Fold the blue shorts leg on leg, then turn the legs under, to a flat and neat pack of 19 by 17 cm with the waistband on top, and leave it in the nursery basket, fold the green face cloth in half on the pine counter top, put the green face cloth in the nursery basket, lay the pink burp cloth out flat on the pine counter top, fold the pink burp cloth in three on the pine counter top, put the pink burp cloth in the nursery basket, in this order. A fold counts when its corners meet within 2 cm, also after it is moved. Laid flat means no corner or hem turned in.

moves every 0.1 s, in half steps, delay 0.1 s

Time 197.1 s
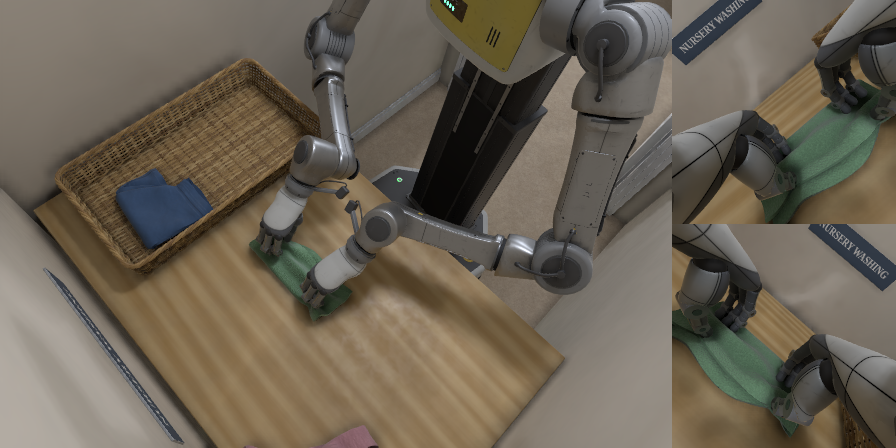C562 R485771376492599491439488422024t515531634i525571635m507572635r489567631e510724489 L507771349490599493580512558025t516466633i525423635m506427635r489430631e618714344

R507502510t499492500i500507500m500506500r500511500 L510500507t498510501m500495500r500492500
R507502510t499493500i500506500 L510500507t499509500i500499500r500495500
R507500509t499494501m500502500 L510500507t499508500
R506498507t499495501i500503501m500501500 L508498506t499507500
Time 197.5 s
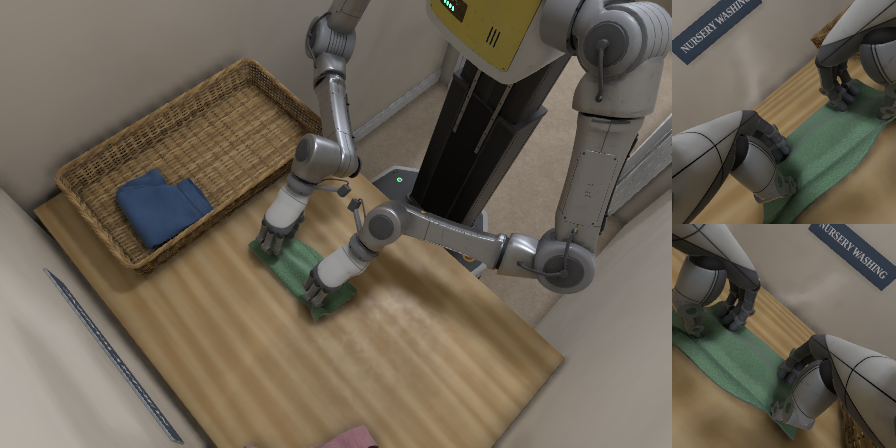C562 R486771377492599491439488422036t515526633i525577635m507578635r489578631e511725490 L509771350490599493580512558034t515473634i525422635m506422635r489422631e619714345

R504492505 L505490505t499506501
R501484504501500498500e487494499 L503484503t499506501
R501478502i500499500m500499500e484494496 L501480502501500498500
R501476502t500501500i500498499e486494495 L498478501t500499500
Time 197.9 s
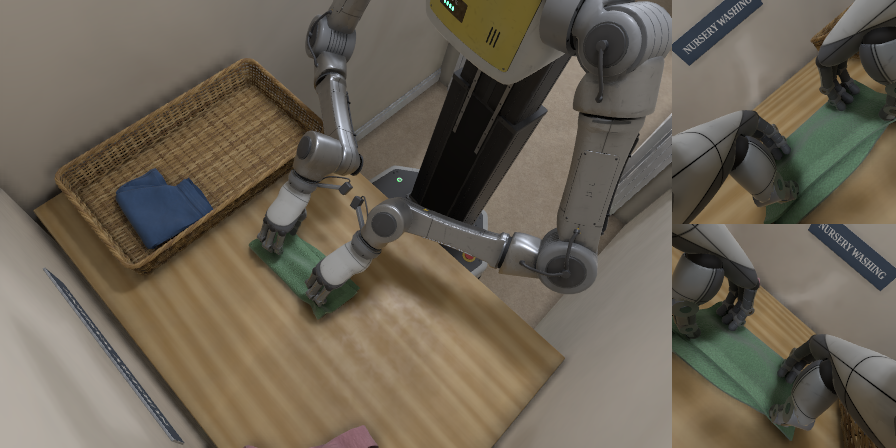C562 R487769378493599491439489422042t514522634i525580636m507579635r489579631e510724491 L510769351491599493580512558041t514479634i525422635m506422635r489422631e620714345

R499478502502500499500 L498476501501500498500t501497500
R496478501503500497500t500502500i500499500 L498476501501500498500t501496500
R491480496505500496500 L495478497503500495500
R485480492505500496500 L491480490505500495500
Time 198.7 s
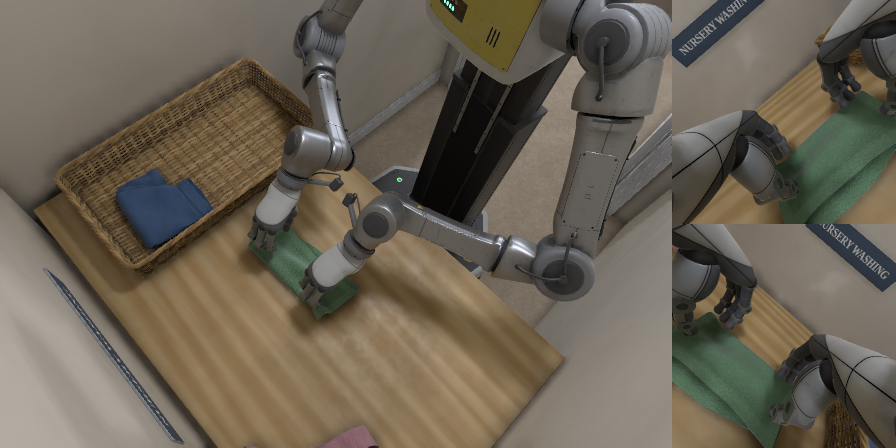C562 R482761376498600498438497421039t514523634i525578636m507579635r489579631e503721485 L507761348497600498581503559039t514477634i525422635m506422635r489422631e614710339

R480498487505500496500 L483498482505500495500e472482483
R482500488505500496500 L483500484505500495500
R483502490 L486502487503500495500
R483504490503500497500 L489504489503500495500
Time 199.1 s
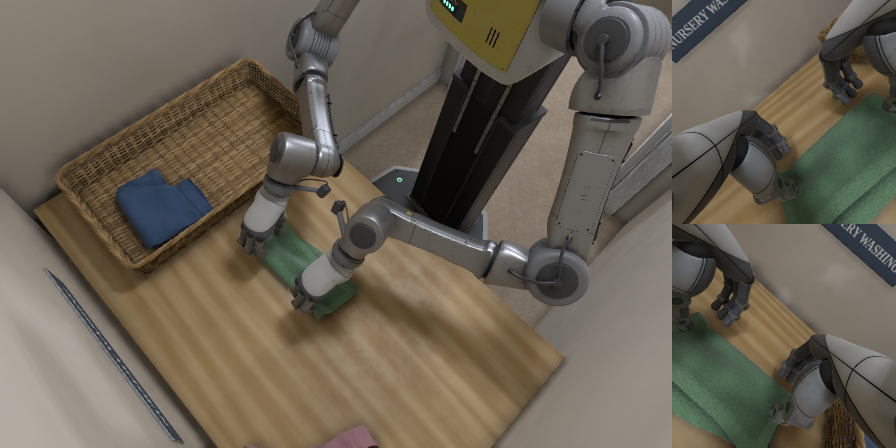C562 R477761372502600502438503421039t514523634i525578636m507579635r489579631e500718479 L503761344502600502581497559039t514477634i525422635m506422635r489422631e609707336

R487506491 L489504491
R490504494502500499500 L492504494
R496502499 L497502497500500500500
hold
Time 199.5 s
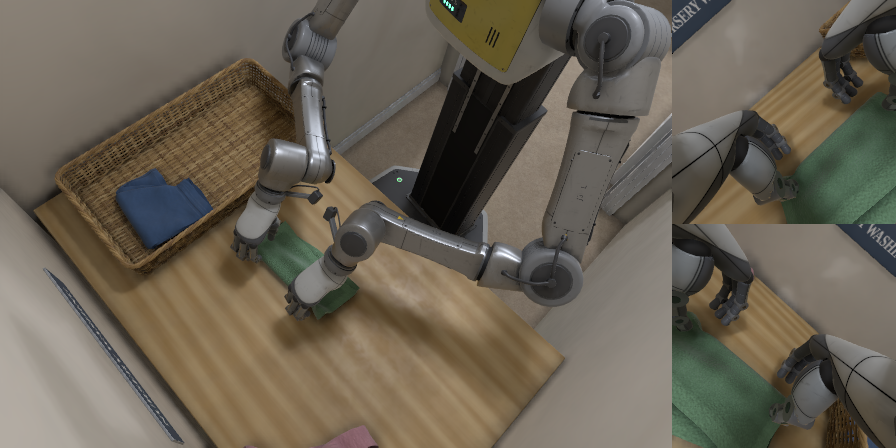C562 R474763370503600505438506421039t514523634i525578636m507579635r489579631e498716476 L501763341505600503581494559039t514477634i525422635m506422635r489422631e606706336

hold
R500504500 L501504504
R498510499 L501510504
R498514499 L504514505
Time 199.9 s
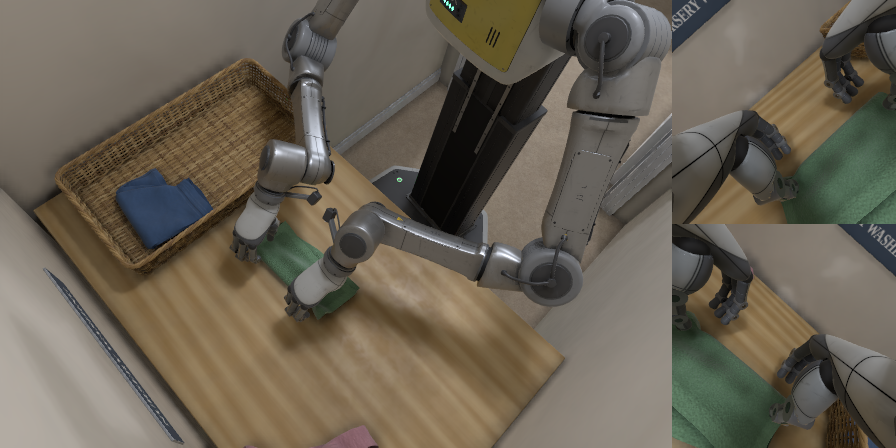C562 R474763370503600505438506422039t514523634i525578636m507579635r489579631e498716476 L501763341505600503581494559039t514477634i525422635m506422635r489422631e606706336

R498516501 L504516505
R501518502 L504518505
R501520502 L503520503
R501520502 L503520503
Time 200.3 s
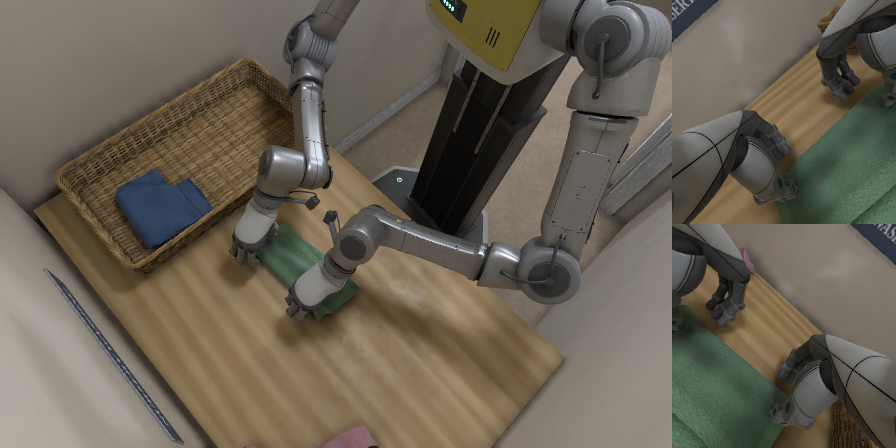C562 R474767370503600505438506421039t514523634i525578636m507579635r489579631e499717475 L501767342505600503581494559039t514477634i525422635m506422635r489422631e607707337

R501518502 L503518503
R501514502 L503514503
R501512502 L501512504
hold
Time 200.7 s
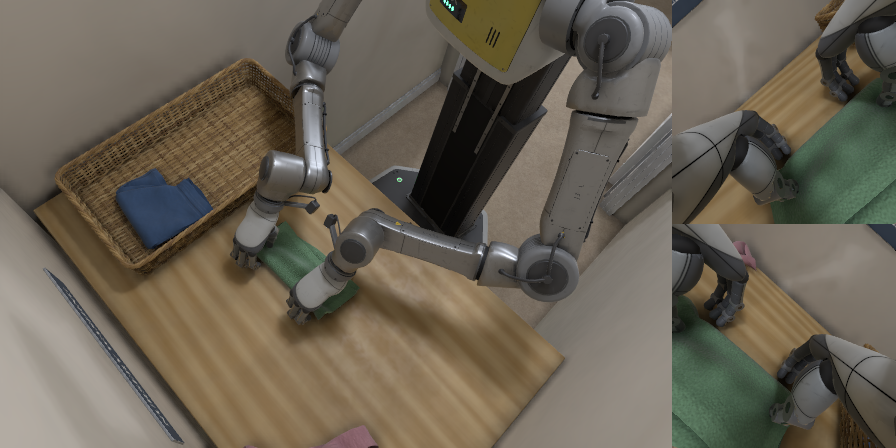C562 R473771370503600505438506422039t514523634i525578636m507579635r489579631e500717475 L502771342505600503581494559039t514477634i525422635m506422635r489422631e607709339

R501504502
hold
hold
R502504506t500502500i500497500m500498500r500499500 L503500503t500498500i500502500m500502500r500502500
R504504507t501505500i500494500m500495500r500495500 L505500505t501495500i500505500m500505500r500505500
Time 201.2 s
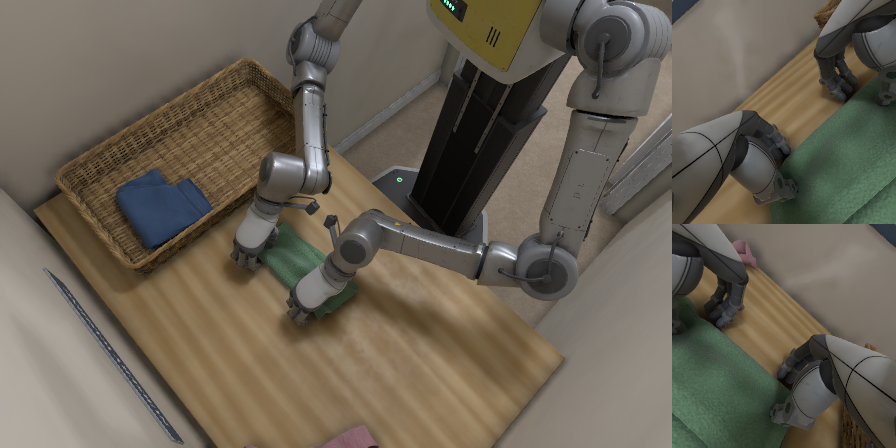C562 R473771369504600505438506421039t514523634i525578636m507579635r489579631e500717475 L501772342505600503581494558038t514476634i525422635m506422635r489422631e607709339

R507502509i500494500m500495500 L508500506t501495500m500505500
R507502509t501504500i500494500m500495500r500495500 Lt501495500i500505500m500505500r500505500
R506504507t501504500i500494500m500495500r500495500 L505500505t501496500i500505500m500505500r500505500
R504504507i500494500m500495500r500495500 L506500507t501496500i500505500m500505500r500505500
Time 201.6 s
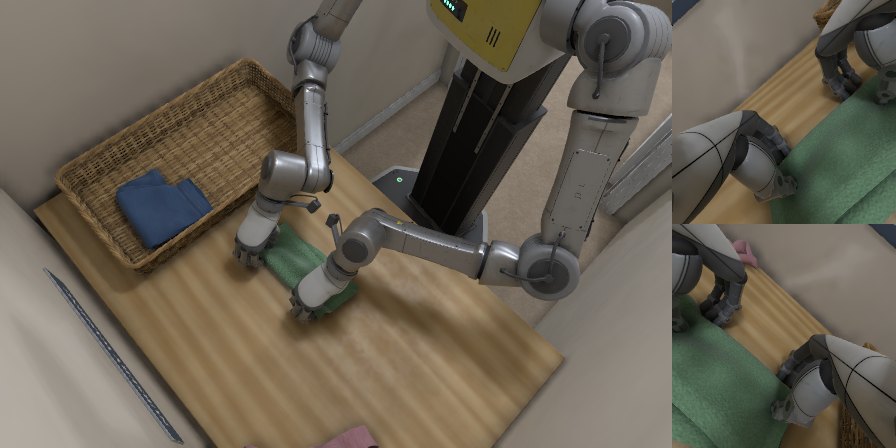C562 R474771371503600505438506421028t515528634i525571636m507573635r489573631e501718476 L503772343505600503581494558028t515472634i525427635m506427635r489427631e608709339

R506502507t500503501i500494500m500495500r500495500 L506500507t501496500i500505500m500505500r500505500
R507502509t500503501i500494500m500495500r500495500 L506500507t501496500i500505500m500506500r500505500
R507504509t501503501i500493500m500495500r500495500 L508500506t501496500i500506500m500506500r500505500
R507504509t501505500i500493500m500495500r500495500 Lt501496500i500506500m500506500r500505500
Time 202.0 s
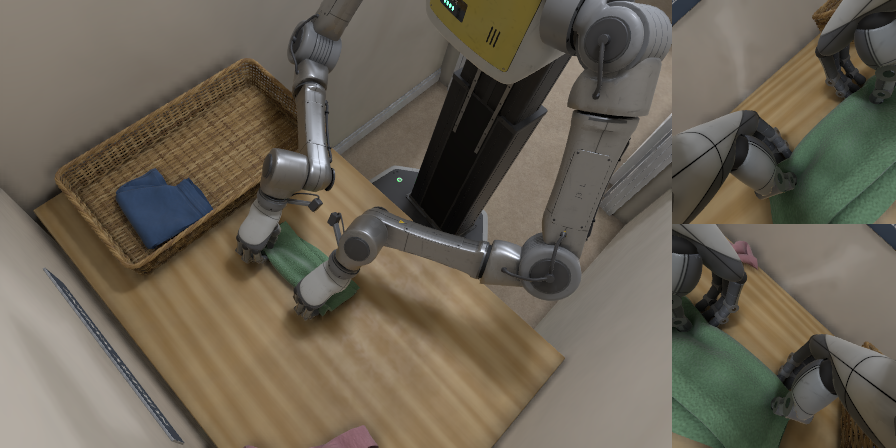C562 R475771372503600505438506421016t516533634i525564636m507567635r489567631e501718477 L504772344505600503581494558017t516467634i525433636m506433636r489433631e609710340

R507504509t501505500i500493499m500494500r500495500 L507502504t501496500i500506499m500506499r500505500
R506504507t501505500i500492499m500494500r500495500 L507502504t501496500i500507499m500507499r500505500
Rt501505500i500492499m500494500r500495500 Lt501495500i500507499m500507499r500505500
Rt500501500i499497499m500493499r500495500 L503502503t501495500r500505500
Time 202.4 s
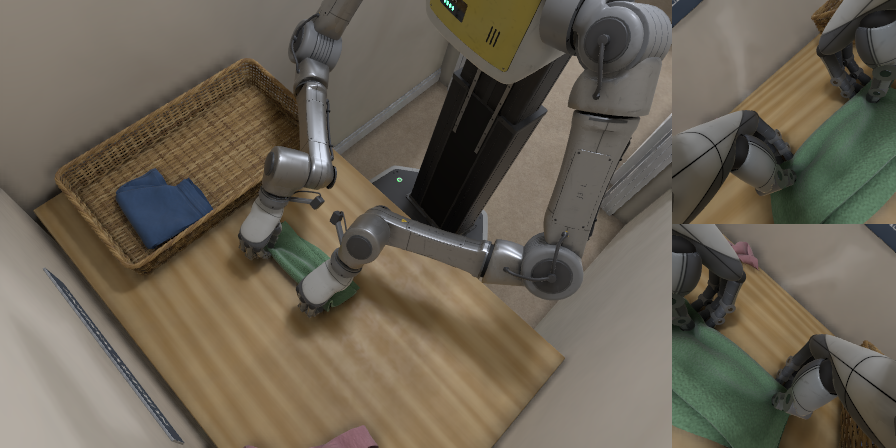C562 R476771372503600504438506421006t516537635i526558637m507561636r489561631e502719478 L505772344505600503581494558008t516463634i526438636m506440636r489440631e610710340

R502506506m500492499r500495500 Lt500499499i499503499m500506499r500505500
Rm500492498r500495500 Lt500499499m500506499r500505500
Rt501510497i498493497m499496497r500495500 Lt501495499i499504499m500501499r500504500
Rt502517495i498489496m499495496 Lt502487497i499507498m500501498
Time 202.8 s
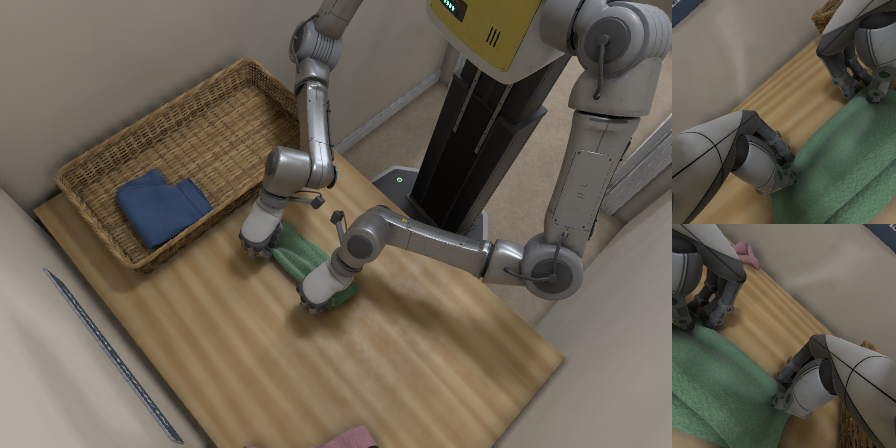C562 R476771372503600504438506421005t516536635i525558636m507557637r489555632e502719478 L505771345505600503581494559006t516465635i526440636m507445636r489446632e610710340

Rt503522493i497487495m499493496 Lt502481495i498510497m499503498
Rt502521493 Lt502478493i497512495m499506497
Rt502521493 Lt502479493
Rt502521493 Lt502480493
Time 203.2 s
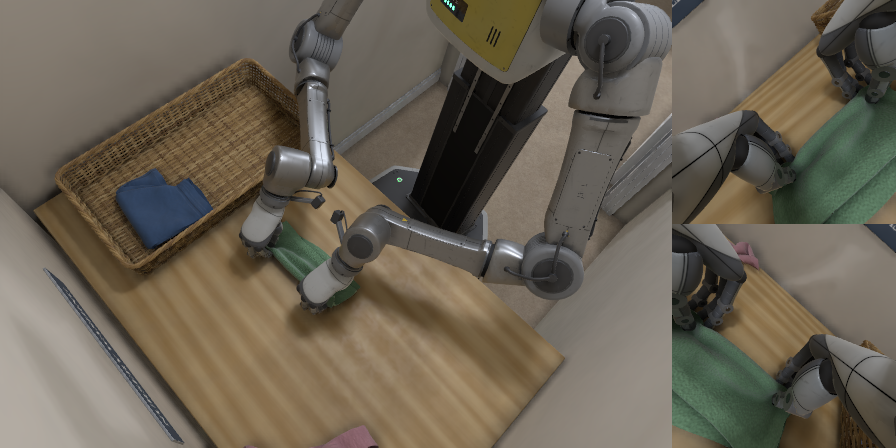C562 R476771373503600505438506421004t516538635i525557636m507558637r489552632e502719478 L505771345505600504581494559003t516462635i525441636m506444636r489448632e610710340

R499500502t502520493e492496500 L502498501t502480493
R501496504t502520493 L502492501t502480493
R501492504t502520493 L502488501t502480493e499492490
R504486505t502520493 L505482503t502480493
R504482505t502520493 L505480505t502481493
